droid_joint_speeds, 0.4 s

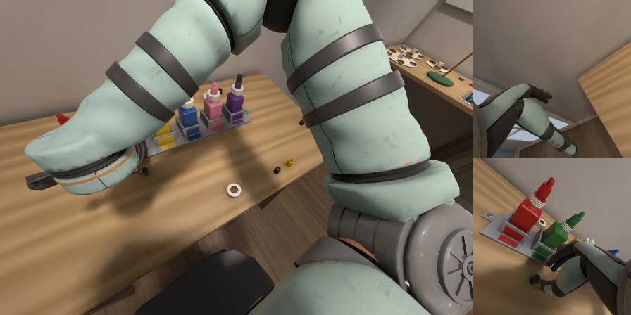R joints 134 36 -104 119 -133 98 -76, 470 -11 55, 0 0 -100, 93 -36 0, 28, tips 13 19 104, 18 59 105, 3 59 106. L joints 117 115 -61 120 131 -112 88, 441 389 284, 0 0 -100, -95 -30 0, 81, tips 13 10 103, 18 -89 104, 3 -90 105. Torso joints 119. Base. Camera 216 -44 406, 38 -42 -83, -53 -83 17

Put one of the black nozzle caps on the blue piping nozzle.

[-0.02, -0.04, -0.02, -0.01, -0.04, -0.02, 0.03, 0.65, 0.000, 0.000, 0.000, 0.000, 0.000, 0.000, 0.000, 0.000, 0.000, 0.00, 0.00, 0.00, 0.00, 0.00, 0.00, 0.00, 0.00, 0.000, 0.000, 0.000, 0.000, 0.000, 0.000, 0.000, 0.000, 0.000, 0.000, 0.000, 0.000, 0.000]
